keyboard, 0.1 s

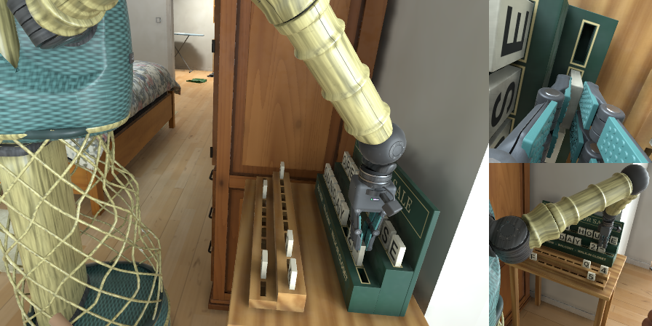R 291 443 626, 4 100 3, -100 3 6, 12. Base. Camera 581, 2 40 92, 100 -6 0

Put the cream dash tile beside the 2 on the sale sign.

> f2 w1 k1 x4
